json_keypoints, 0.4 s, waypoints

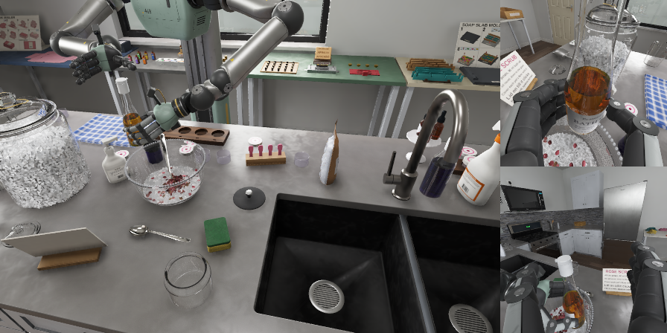R 574 174 1307, 70 71 -1, 71 -70 1, 126, tips 0 -76 145, 23 74 147, 0 74 147, -23 74 147. L 591 241 1134, 59 -72 -35, -77 -63 0, 43, tips 0 33 144, 23 -24 146, 0 -27 146, -23 -29 146. Base. Camera 1113 936 1597, -69 -38 -62, -47 88 -3
{"right": {"points": [490.1, 88.2, 1307.4, 522.0, 225.0, 1305.7, 626.3, 122.7, 1307.8], "thumb": [0.0, -76.0, 144.8], "index": [23.0, 73.7, 146.7], "middle": [0.0, 73.7, 146.7], "ring": [-23.0, 73.7, 146.7]}, "left": {"points": [519.9, 328.0, 1176.6, 566.8, 221.1, 1134.5, 615.5, 261.1, 1134.3], "thumb": [0.0, 33.3, 144.5], "index": [23.0, -24.2, 146.1], "middle": [0.0, -27.3, 145.9], "ring": [-23.0, -29.5, 145.8]}, "base": [0.0, 0.0, 0.000]}

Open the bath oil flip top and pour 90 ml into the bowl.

{"right": {"points": [509.3, 109.6, 1277.9, 540.0, 246.6, 1277.2, 645.2, 145.3, 1279.1], "thumb": [0.0, -75.3, 145.1], "index": [23.0, 73.6, 146.8], "middle": [0.0, 73.6, 146.8], "ring": [-23.0, 73.6, 146.8]}, "left": {"points": [519.9, 328.1, 1177.0, 572.5, 225.9, 1134.9, 609.7, 256.5, 1134.7], "thumb": [0.0, 4.0, 135.4], "index": [23.0, -7.8, 140.5], "middle": [0.0, -8.8, 140.2], "ring": [-23.0, -13.4, 141.3]}, "base": [0.2, -0.1, 0.000]}
